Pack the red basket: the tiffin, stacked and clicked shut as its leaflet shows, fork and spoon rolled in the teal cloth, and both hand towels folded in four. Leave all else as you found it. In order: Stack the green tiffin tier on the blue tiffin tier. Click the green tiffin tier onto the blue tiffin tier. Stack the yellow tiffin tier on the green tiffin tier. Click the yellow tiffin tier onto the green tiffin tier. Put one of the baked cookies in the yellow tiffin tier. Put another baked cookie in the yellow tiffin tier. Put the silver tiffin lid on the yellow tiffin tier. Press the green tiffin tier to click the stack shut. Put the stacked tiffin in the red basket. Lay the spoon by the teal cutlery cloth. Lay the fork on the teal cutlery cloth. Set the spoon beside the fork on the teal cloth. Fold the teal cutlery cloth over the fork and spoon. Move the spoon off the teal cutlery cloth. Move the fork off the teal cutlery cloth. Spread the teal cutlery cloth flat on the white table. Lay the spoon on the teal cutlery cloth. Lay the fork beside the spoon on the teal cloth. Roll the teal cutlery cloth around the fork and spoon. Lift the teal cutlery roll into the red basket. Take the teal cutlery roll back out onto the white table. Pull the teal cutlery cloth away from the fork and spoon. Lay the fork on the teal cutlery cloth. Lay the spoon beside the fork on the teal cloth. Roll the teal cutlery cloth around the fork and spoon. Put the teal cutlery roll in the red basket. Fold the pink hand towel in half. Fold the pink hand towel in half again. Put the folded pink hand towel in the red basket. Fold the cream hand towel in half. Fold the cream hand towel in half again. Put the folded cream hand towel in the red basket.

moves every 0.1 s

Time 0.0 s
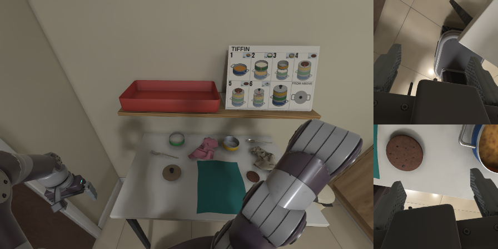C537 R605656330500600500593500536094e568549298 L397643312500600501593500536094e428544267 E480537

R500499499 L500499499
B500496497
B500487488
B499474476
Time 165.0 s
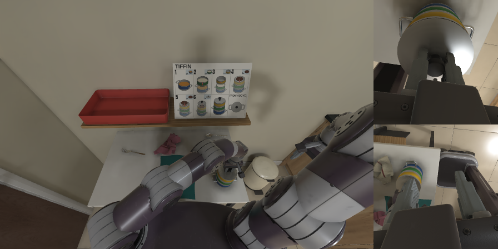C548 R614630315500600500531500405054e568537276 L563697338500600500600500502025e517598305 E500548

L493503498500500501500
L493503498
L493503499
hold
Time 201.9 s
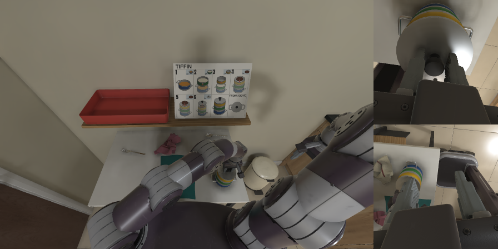C548 R614629315500600500531500405054e569537277 L563697339501600501600499502032e518599306 E500548

L498505500
L497509499
L497508499
L497505499
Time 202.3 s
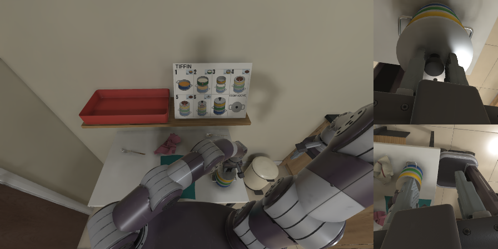C548 R614629315500600500531500405054e569537277 L563697338500600500600500502032e518599306 E500548

L497503499
L498500499500500501468
hold
hold
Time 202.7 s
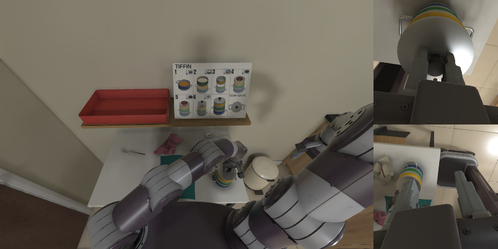C548 R614629315500600500531500405054e568537276 L562697338500600500600500502025e517598305 E500548

hold
hold
L499500499
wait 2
L499499499
L499497499
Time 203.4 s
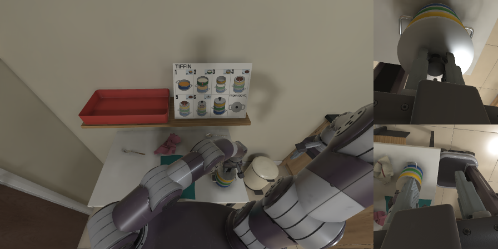C548 R614629315500600500531500405054e568537276 L562697338500600500600500502024e517598305 E500548

L499496499
L499494499
L498495499
L499494499
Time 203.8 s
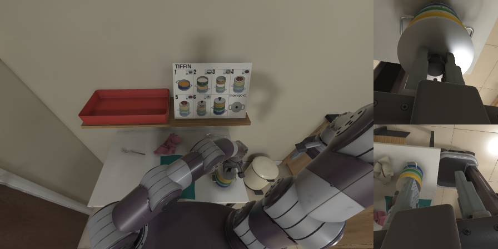C548 R614629314500600500531500405054e568537276 L562696338499600500600501502025e517597305 E500548

hold
hold
hold
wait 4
L499495499
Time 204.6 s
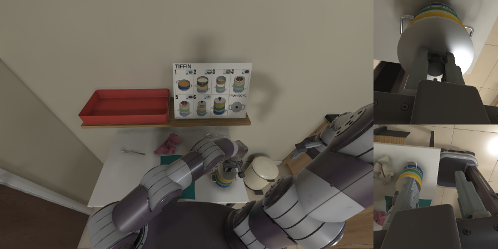C548 R614630314500600500531500405054e568537276 L562695338499600500600501502024e517597305 E500548

L499493499
L499489499
L499485499
L499483499
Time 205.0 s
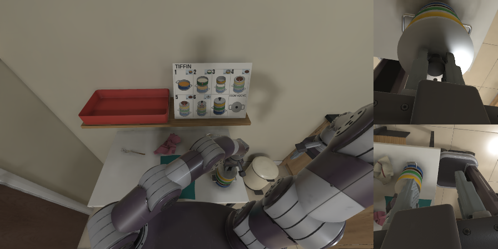C548 R614630314500600500531500405054e568537276 L562691337499600500600501502025e517594304 E500548

L498483499
L497481499
L496480499
L494478498
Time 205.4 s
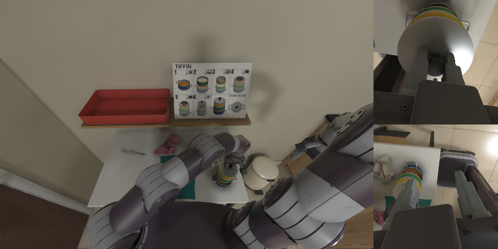C548 R614630314500600500531500405054e568537276 L561684337499600500600501502025e515589304 E500548

L492477497
L491475497
L490474496
L491477497
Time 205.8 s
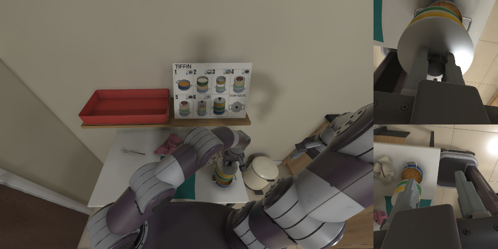C548 R614630314500600500531500405054e568537276 L558676336500600500600500502025e512580302 E500548

L493483497
L496490498
hold
hold
hold
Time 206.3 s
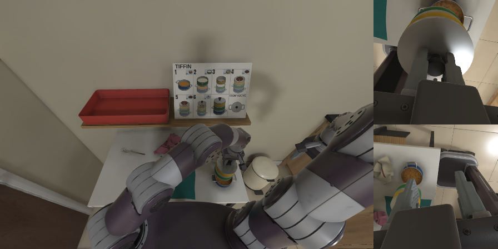C548 R614630315500600500531500405054e568537276 L556672336499600500600501502024e510576301 E500548

hold
L501504499
L504510500
L507517501
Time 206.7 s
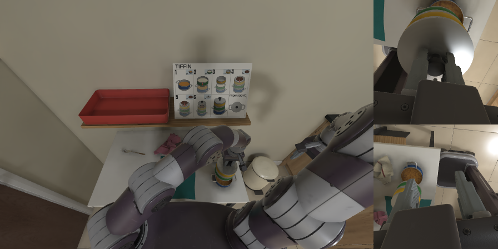C548 R614630315500600500531500405054e568537276 L558675336499600500600501502024e512579302 E500548

L509521501
L508523501
L507521501
L504517500
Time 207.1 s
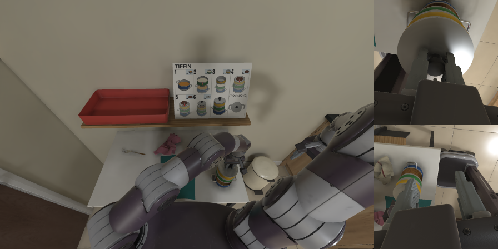C548 R614630314500600500531500405054e568537276 L561684337499600500600501502024e515588303 E500548

L502515499
L500513499
L499511499
L499509499
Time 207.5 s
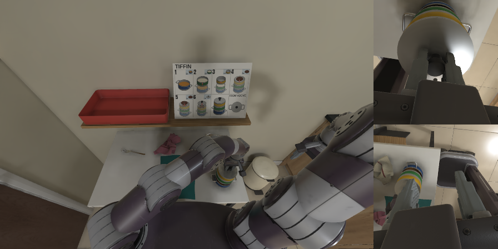C548 R614630314500600500531500405054e568537276 L562691337499600500600501502024e516594304 E500548

L499508499
L499505499
L499502499
hold
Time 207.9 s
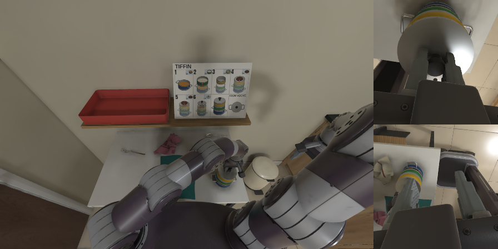C548 R614630314500600500531500405054e568537276 L562694337499600500600501502024e517596304 E500548

L499498499
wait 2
L499498499
L499499499
L499500499
L499500499
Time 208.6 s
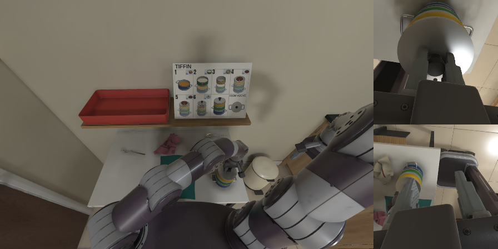C548 R614630314500600500531500405054e568537276 L562695337499600500600501502024e517597305 E500548

L499500499
L498500499
L498501499
L499501499
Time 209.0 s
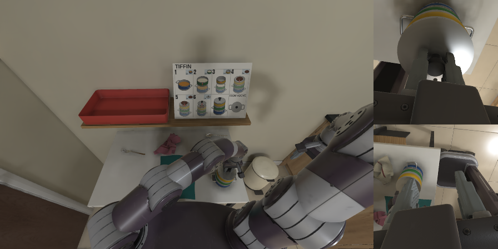C548 R614630314500600500531500405054e568537276 L562696337499600500600501502024e517598305 E500548

L499500499
L499500499
L499501499
L499498499
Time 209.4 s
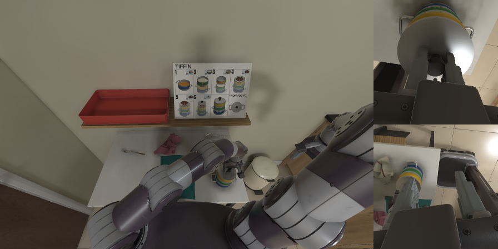C548 R614630315500600500531500405054e568537276 L562697338500600500600500502024e517598305 E500548

hold
hold
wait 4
L499500499
L498502498
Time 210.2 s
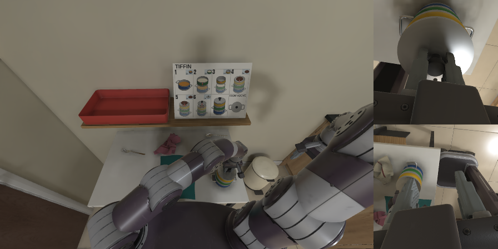C548 R614630315500600500531500405054e568537276 L562697338499600500600501502024e517598305 E500548

L498505498
L498508498
L498511498
L497513498
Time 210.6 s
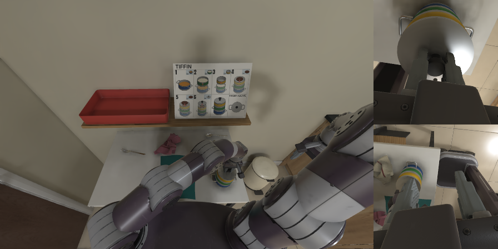C548 R614630315500600500531500405054e569537277 L563697338500600501600500502025e518599306 E500548

L497513498
L497514498
L497515498
hold
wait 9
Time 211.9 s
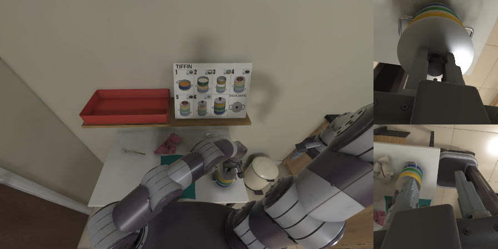C548 R615629315500600500531500405054e570537277 L563697339501600501600499502024e518599306 E500548

hold
hold
L496515498
L496516498
hold
L495517498
hold
L495518497
hold
L494519497
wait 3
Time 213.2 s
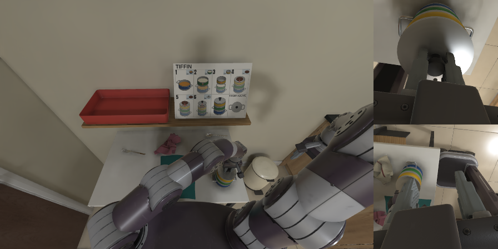C548 R615629315500600500531500405054e569537278 L563697339501600501600499502025e518599306 E500548

hold
hold
hold
hold
hold
hold
hold
L494520497
hold
L494521497
L494522497
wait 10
L494521497
L494520497
L494519497
L495518497
L495517497
L495517498499499501510
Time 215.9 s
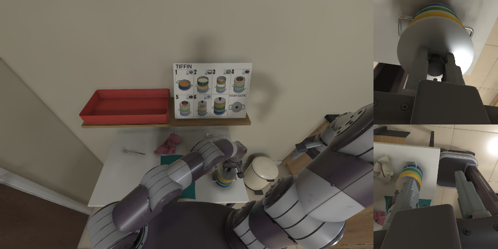C548 R615629315500600500531500405054e569537277 L563697338501600501600499502024e518599306 E500548

L496516498499499501508
L495515498
L494515497500500501500
hold
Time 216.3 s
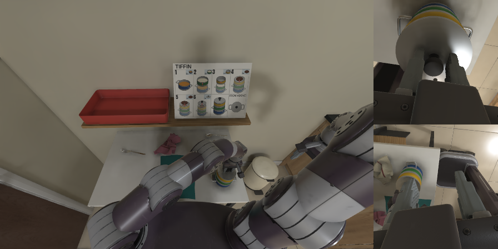C548 R614629315500600500531500405054e569537277 L563697339501600501600499503033e517599306 E500548

hold
hold
hold
R507505497499498498497
R517511493498497496496
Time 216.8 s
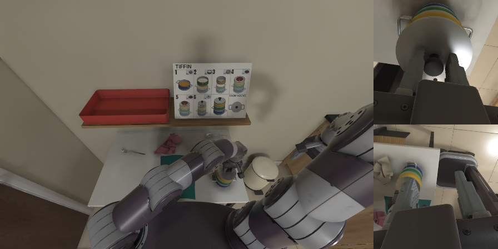C548 R615630314501600500532500405051e569537277 L563697338501600501600499503033e518599306 E500548

R528518487496495494500
R535523484495493493500
R537526482495491492500
R536528481495490492500
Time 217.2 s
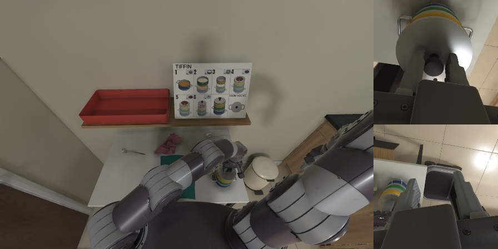C548 R629639308510599495541491409050e577541280 L563697338501600501600499503033e517599306 E500548

R535529481495489492500
R534531482495488492500
R533532483496486493500
R530535483497483494500
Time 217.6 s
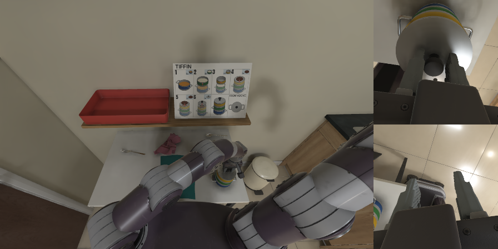C548 R642650301520598491552482417050e588547282 L563697338501600501600499503033e517599306 E500548

R525536487497482495500
R520537491498481495500
R515535495499481496500
R510534497499481497524
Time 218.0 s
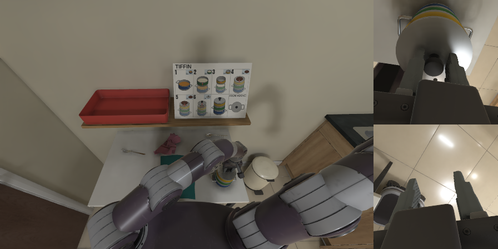C548 R652666296528596495571476433050e599557282 L562697338501600501600499503033e517599306 E500548

R504534501500481499500
R500533505502481500539
R497532507503482500500
R495531508503482500500
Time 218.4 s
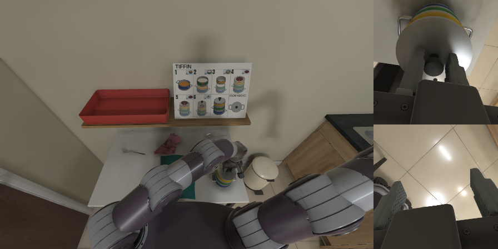C548 R654682297529596505587476457094e607565283 L562697338501600501600499503033e517599306 E500548

R491530511504482501500
R487529512504482502500
R483528513505482503500
R480527514506482503500
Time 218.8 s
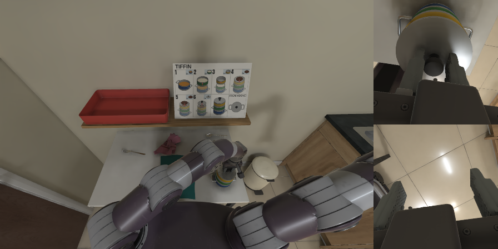C548 R650694301523596517596480480094e614573284 L562697338501600501600499503033e517599306 E500548

R476526514507483504500
R474525513507483504500
R472524513507483504500
R470522513508484504500
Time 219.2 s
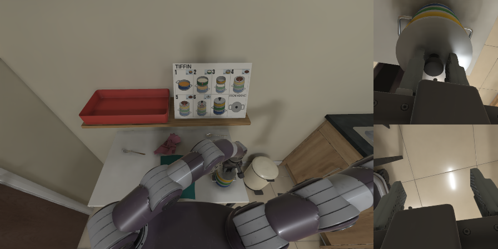C548 R641704306513595529599486501094e619583284 L562697338501600501600499503033e517599306 E500548

R467520512509484505500
R465519511509485506500
R464516511509485507500
R462514510510485507500
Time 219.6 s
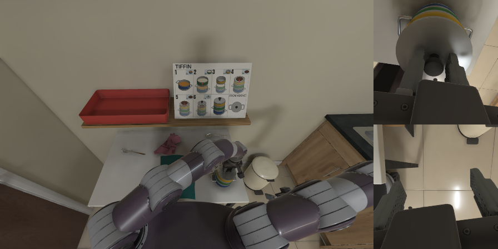C548 R627712311498591541597492522094e622592284 L562697338501600501600499503033e517599306 E500548

R460512509510486507500
R459510509511487507500
R458508508511487507500
R458506507511487508500
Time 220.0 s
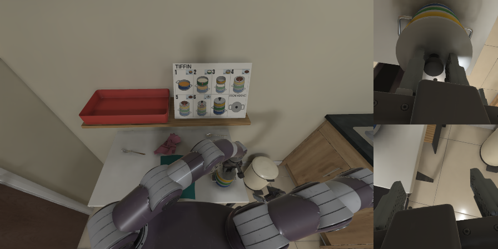C548 R611717314480583552591497541094e624601284 L562697338501600501600499503033e517599306 E500548

R457502505512488509500
R457498504512489509500
R456496502512489509500
R457496502512489509500
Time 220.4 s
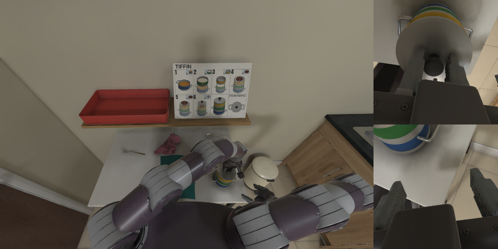C548 R591718316458568560582500558094e624610284 L562697338501600501600499503033e517599306 E500548

R465497502510491508500
R474497501507494506500
R486498501504497503500
hold
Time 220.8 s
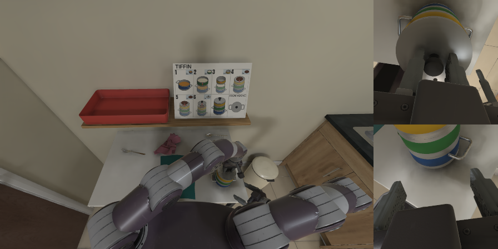C548 R580717316447558562576500565094e624616284 L563697338501600501600499503033e517599306 E500548

hold
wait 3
R500501502
hold
hold
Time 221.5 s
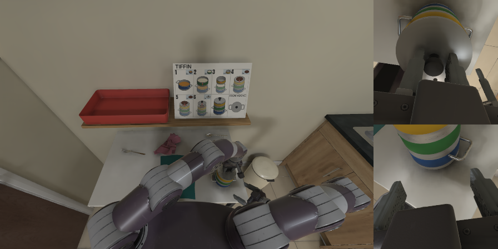C548 R580717317447557562576500565094e624617284 L563697338501600501600499503033e517599306 E500548

hold
R498500503
R495500507
R491500511
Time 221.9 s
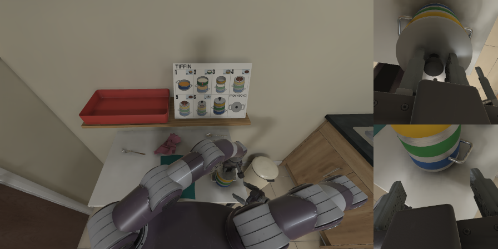C548 R579717319447557562576500565094e623617286 L562697338501600501600499503033e517599306 E500548

R488500514
R487500516
R487500516
R487500515
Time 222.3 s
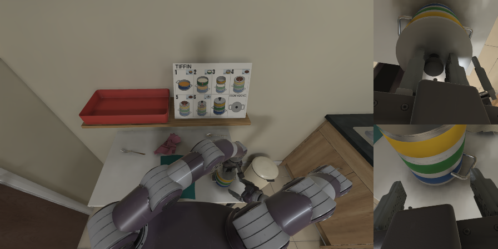C548 R573717325446557562576500565094e619617294 L563697338501600501600499503033e517599306 E500548

R487500514
R490500512
R493500509
R496500505
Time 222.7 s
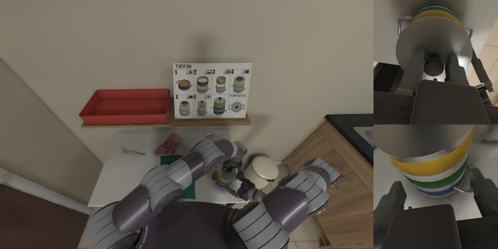C548 R570718329447557562576500565094e616618301 L563697338501600501600499503033e517599306 E500548

R498500502
hold
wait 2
R499500501
R498500502
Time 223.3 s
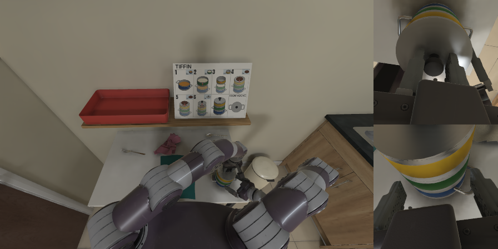C548 R569718329447557562576500565094e615618301 L563697338501600501600499503033e517599306 E500548

R498500503
R498500502
R498500502
R498500502
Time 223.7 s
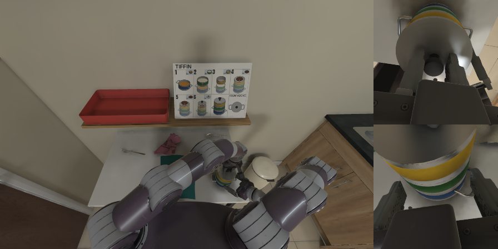C548 R568718330447557562576500565094e614618303 L563697338501600501600499503033e517599306 E500548

R498499502
R498499502
R498500502
R498500502
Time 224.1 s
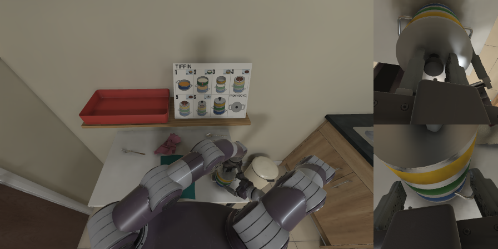C548 R568718331447557562576500565094e614618303 L563697338501600501600499503033e517599306 E500548

R498500502
R498500502
R498500502
R498500502
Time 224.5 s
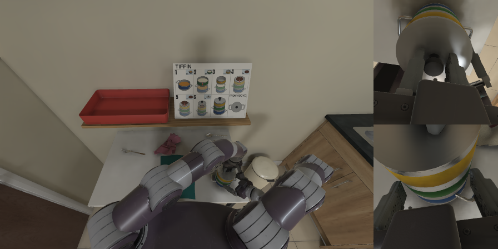C548 R567718331447557562576500565094e613618304 L563697338501600501600499503033e517599306 E500548

R498500502
R497500502
R497500502
R499500500 L499500501500500500500
hold
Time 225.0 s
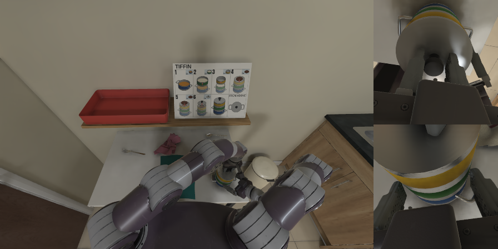C548 R567718331447557562576500565094e612618305 L562697338500600501600500503033e517599306 E500548

hold
hold
hold
hold
R499499499500500500492
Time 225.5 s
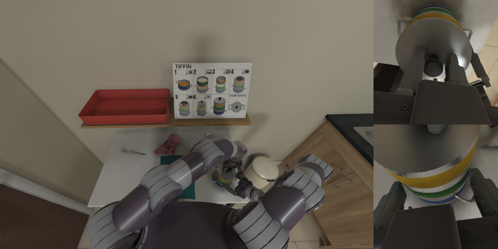C548 R567718331447557562576500565094e612618304 L562697338501600501600499503033e517598305 E500548

hold
hold
R498500500500500500492 L500500498
hold
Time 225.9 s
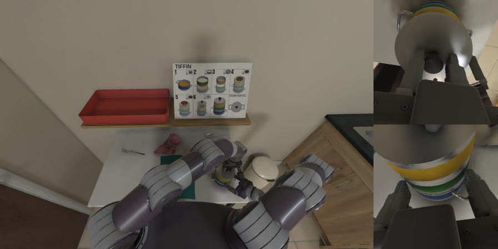C548 R567718331447558562576500565080e613618304 L562697338500600501600500503033e517598305 E500548

R497500501500499500492
hold
R496500501500499500492
hold
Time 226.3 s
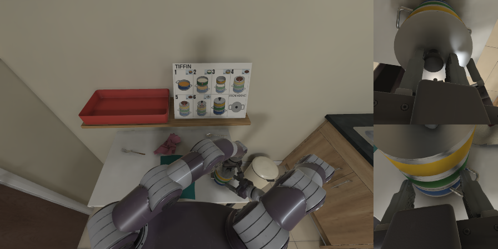C548 R568718331447558562576500565066e613617304 L562697339499600502600501503033e517598305 E500548

R495500501500500500492
hold
R495500502500499501492
hold
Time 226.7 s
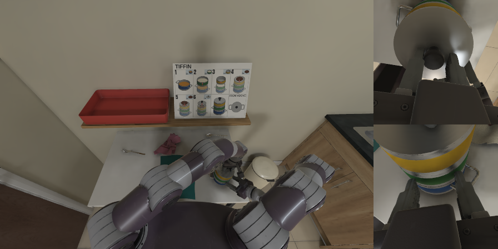C548 R568718331447558562576500565052e613617304 L562696339499600502600501503034e517598305 E500548

R495500502501499500492
R495500502501499500500
R499499500500500500492 L499500499500500500500
hold
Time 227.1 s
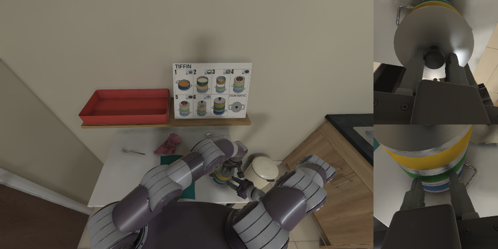C548 R568718330448558562577500564037e613617303 L561696339498600502600502503033e517598305 E500548

R497500500500499500492
hold
R497499500500499501492
hold
